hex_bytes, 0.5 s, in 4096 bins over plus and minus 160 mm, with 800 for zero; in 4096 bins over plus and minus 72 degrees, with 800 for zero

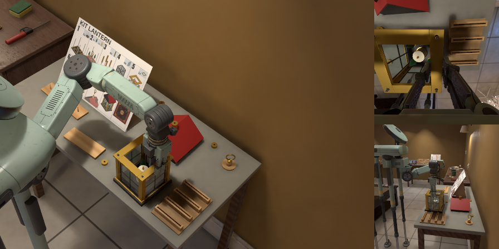R 3 1338 968, 0 100 0, 72 0 -69, 25. Base. Camera 1504, 6 75 65, 100 -8 0

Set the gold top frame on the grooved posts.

7FD804836800800800E21800800800
